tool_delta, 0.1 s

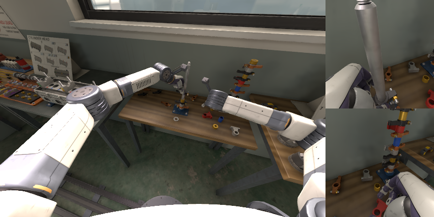R 265 450 468, -20 86 46, 92 -1 40, 22, tips 15 21 125, 15 73 126, 7 44 74, -10 40 66, -21 39 60. L 131 411 545, 47 87 -16, -31 0 -95, 13, tips 15 -28 124, 15 -66 125, 7 -45 63, -10 -43 56, -22 -42 51. Base. Head -4 46. Camera 583, 0 72 69, 100 0 0

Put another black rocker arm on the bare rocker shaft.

R500500499500500500499t500500500i500500500m500500500l499500500 L483500529500500500487t501483495i503516495m500500500r500500500l501501501 B500500500 E500500
